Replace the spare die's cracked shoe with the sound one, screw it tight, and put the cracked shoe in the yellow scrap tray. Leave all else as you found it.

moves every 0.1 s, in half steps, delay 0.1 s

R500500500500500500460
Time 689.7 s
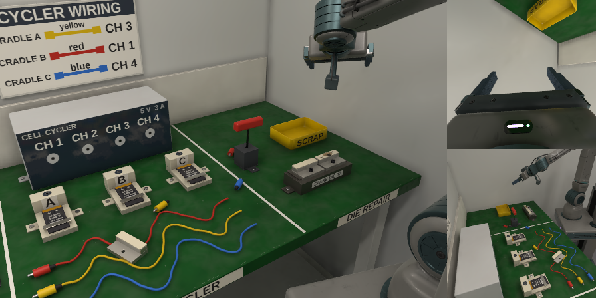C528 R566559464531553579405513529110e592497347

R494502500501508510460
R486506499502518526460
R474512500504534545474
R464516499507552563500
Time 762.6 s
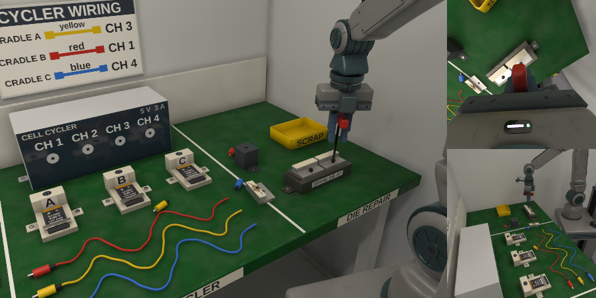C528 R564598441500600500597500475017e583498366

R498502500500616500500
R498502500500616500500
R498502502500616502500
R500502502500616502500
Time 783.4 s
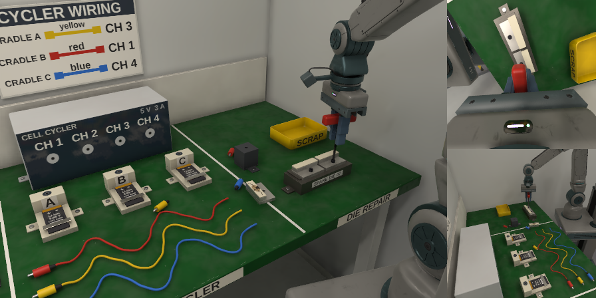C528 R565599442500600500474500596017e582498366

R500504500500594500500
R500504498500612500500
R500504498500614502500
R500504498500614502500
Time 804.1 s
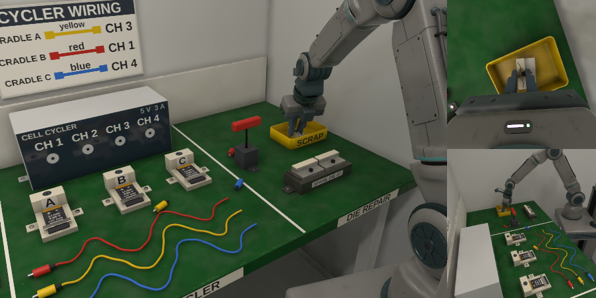C528 R550618493493594533598500522018e571511403

hold
hold
R500492496
R503476490
R505452482
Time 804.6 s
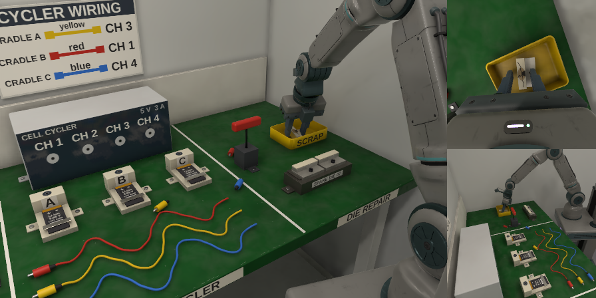C528 R551617492493594533598500522036e572510402

R506430476
R506416470
R507410468
R506420470
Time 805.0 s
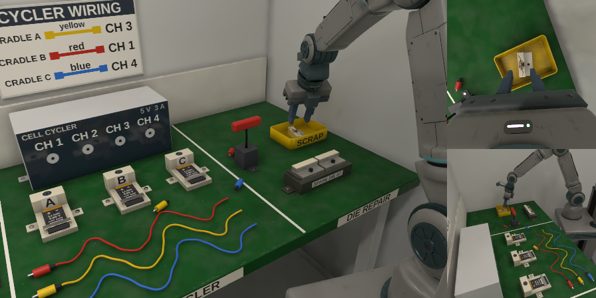C528 R552602487493594533598500522036e575504390

R504438478
R501460486
R501478492
R500490498
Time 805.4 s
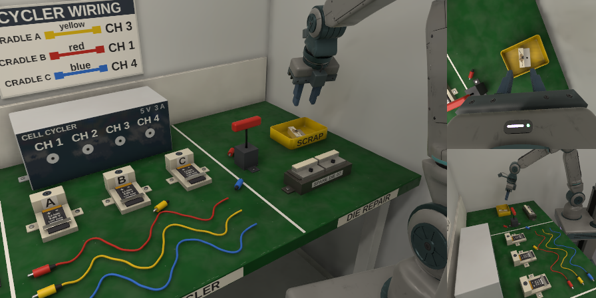C528 R553590482493594533598500522036e577502383

hold
hold
hold
hold
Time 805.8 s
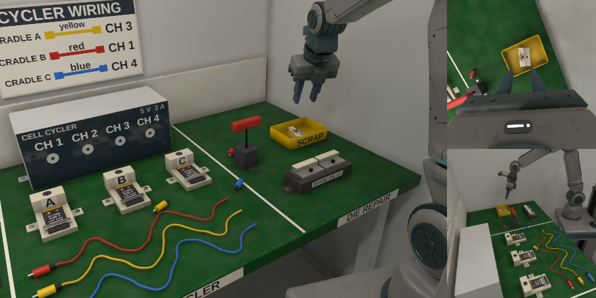C528 R553589482493594533598500522036e577502383

hold
hold
hold
hold
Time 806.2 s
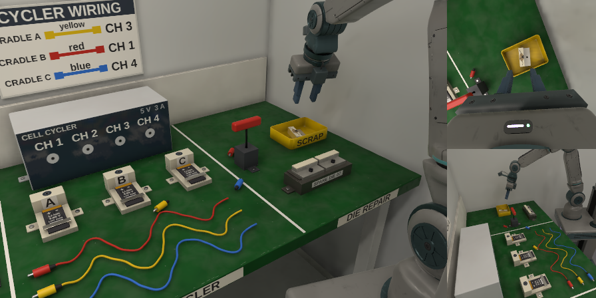C528 R553589482493594533598500522036e577502383

hold
hold
hold
hold
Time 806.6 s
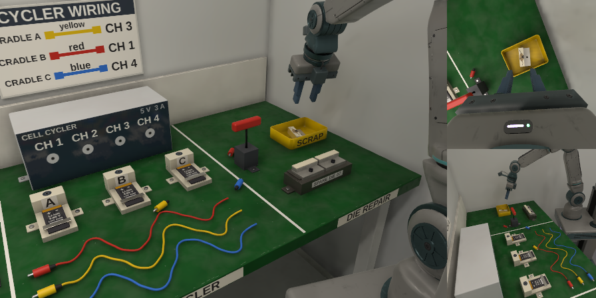C528 R553589482493594533598500522036e577502383

done
